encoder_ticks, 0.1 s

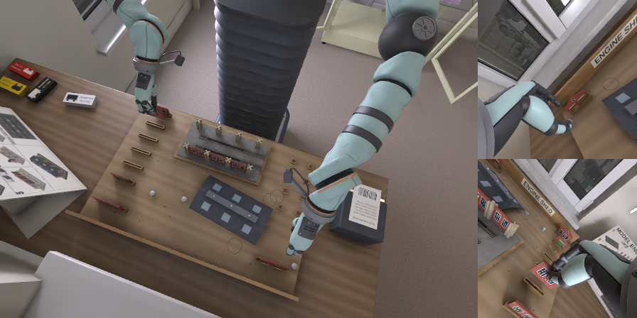R joints 32 54 -66 107 28 -66 97, 438 -221 119, 7 2 -100, 100 -1 7, 0, tips 13 30 104, 18 41 105, 3 42 105. L joints 61 29 -66 34 70 -40 37, 662 252 148, 0 0 -100, -100 0 0, 20, tips 13 -17 104, 13 -62 106, 6 -36 62. Torso joints 385. Base. Camera 770 132 758, -39 -9 -92, -33 94 4
2415,2660,1302,3260,2362,1293,3155,0,13,30,104,18,41,105,3,42,105,2740,2376,1294,2440,2849,1595,2466,20,13,-17,104,13,-62,106,6,-36,62,385,0,0,2048

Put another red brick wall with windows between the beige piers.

2438,2617,1310,3307,2408,1183,3193,0,14,43,100,17,33,102,4,39,103,2740,2375,1294,2438,2850,1595,2463,21,13,-16,104,13,-62,106,6,-37,62,385,0,0,2048
